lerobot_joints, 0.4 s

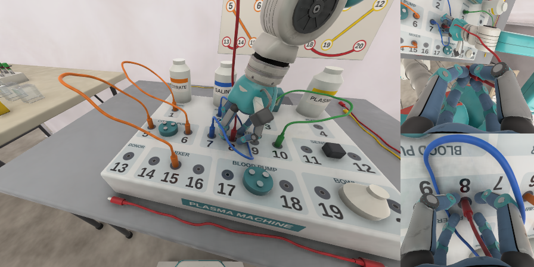R joints 97 37 -111 109 -94 42 -122, 394 -76 853, 5 19 -98, 84 53 14, 31, tips 0 -22 123, 23 0 123, 0 23 123, -25 0 123. L joints 117 66 -85 124 -57 45 43, 351 43 1171, 10 -61 -79, 79 -43 43, 4, tips 0 14 121, 6 0 122, 0 -4 122, -14 0 121. Torso joints 453. Base. Head 0 41. Camera 161 0 1054, 75 0 -66, 0 -100 0
{"right_j1.pos": 97.1, "right_j2.pos": 37.4, "right_j3.pos": -110.9, "right_j4.pos": 109.4, "right_j5.pos": -94.5, "right_j6.pos": 42.3, "right_j7.pos": -121.7, "right_grip.pos": 25, "right_thumb_x.pos": 0.0, "right_thumb_y.pos": -22.3, "right_thumb_z.pos": 123.5, "right_index_x.pos": 22.6, "right_index_y.pos": 0.0, "right_index_z.pos": 123.4, "right_middle_x.pos": 0.0, "right_middle_y.pos": 22.6, "right_middle_z.pos": 123.1, "right_ring_x.pos": -24.6, "right_ring_y.pos": 0.0, "right_ring_z.pos": 123.4, "left_j1.pos": 117.2, "left_j2.pos": 66.2, "left_j3.pos": -85.3, "left_j4.pos": 124.0, "left_j5.pos": -56.9, "left_j6.pos": 45.3, "left_j7.pos": 42.8, "left_grip.pos": 3, "left_thumb_x.pos": 0.0, "left_thumb_y.pos": 13.7, "left_thumb_z.pos": 121.4, "left_index_x.pos": 6.3, "left_index_y.pos": 0.0, "left_index_z.pos": 122.3, "left_middle_x.pos": 0.0, "left_middle_y.pos": -3.7, "left_middle_z.pos": 121.9, "left_ring_x.pos": -14.2, "left_ring_y.pos": 0.0, "left_ring_z.pos": 121.4, "t1.pos": 453.2, "forward.pos": 0.0, "left.pos": 0.0, "turn_left.pos": 0.0, "pan.pos": 0.1, "tilt.pos": 41.0}

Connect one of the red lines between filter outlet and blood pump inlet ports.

{"right_j1.pos": 101.5, "right_j2.pos": 45.8, "right_j3.pos": -109.3, "right_j4.pos": 116.4, "right_j5.pos": -89.9, "right_j6.pos": 45.0, "right_j7.pos": -125.1, "right_grip.pos": 24, "right_thumb_x.pos": 0.0, "right_thumb_y.pos": -22.4, "right_thumb_z.pos": 123.7, "right_index_x.pos": 22.0, "right_index_y.pos": 0.0, "right_index_z.pos": 123.5, "right_middle_x.pos": 0.0, "right_middle_y.pos": 22.6, "right_middle_z.pos": 123.2, "right_ring_x.pos": -21.8, "right_ring_y.pos": 0.0, "right_ring_z.pos": 123.5, "left_j1.pos": 117.2, "left_j2.pos": 66.0, "left_j3.pos": -85.4, "left_j4.pos": 124.2, "left_j5.pos": -57.3, "left_j6.pos": 45.0, "left_j7.pos": 43.1, "left_grip.pos": 0, "left_thumb_x.pos": 1.0, "left_thumb_y.pos": 2.1, "left_thumb_z.pos": 114.8, "left_index_x.pos": -12.9, "left_index_y.pos": 0.0, "left_index_z.pos": 108.9, "left_middle_x.pos": 0.0, "left_middle_y.pos": 15.0, "left_middle_z.pos": 108.7, "left_ring_x.pos": 0.0, "left_ring_y.pos": 5.0, "left_ring_z.pos": 113.3, "t1.pos": 453.3, "forward.pos": 0.0, "left.pos": 0.0, "turn_left.pos": 0.0, "pan.pos": 0.0, "tilt.pos": 41.0}
